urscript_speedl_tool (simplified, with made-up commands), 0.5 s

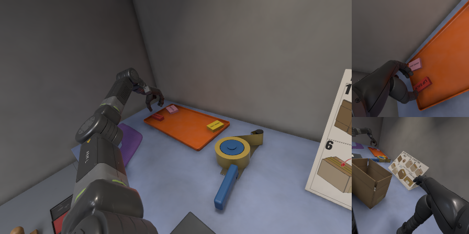R 423 200 -331, -18 91 37, 23 -33 92, 96, tips 14 -27 114, 21 121 114, 4 121 116, -13 122 112, -28 116 93. L -183 357 778, -17 97 17, -72 0 -69, 44, tips 15 -17 124, 23 -77 125, 6 -77 125, -10 -40 66, -21 -40 59. Base. Head 64 24. Camera 1239, -10 49 87, 98 21 0

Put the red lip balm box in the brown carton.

right: speedl(in_tool([0.000, 0.000, 0.000, 0.00, 0.00, 0.00]), a=5)
right: rq_move(0)
right: set_thumb([0.000, 0.000, 0.000])
right: set_index([0.000, 0.000, 0.000])
right: set_middle([0.000, 0.000, 0.000])
right: set_ring([0.000, 0.000, 0.000])
right: set_little([0.000, 0.000, 0.000])
left: speedl(in_tool([0.024, -0.004, 0.104, 0.01, 0.03, 0.00]), a=5)
left: rq_move(137)
left: set_thumb([0.000, 0.000, 0.000])
left: set_index([0.000, 0.000, 0.000])
left: set_middle([0.000, 0.000, 0.000])
left: set_ring([0.000, 0.000, 0.000])
left: set_little([0.000, 0.000, 0.000])
set_base([0.000, 0.000, 0.000])
set_head([0.00, 0.00])
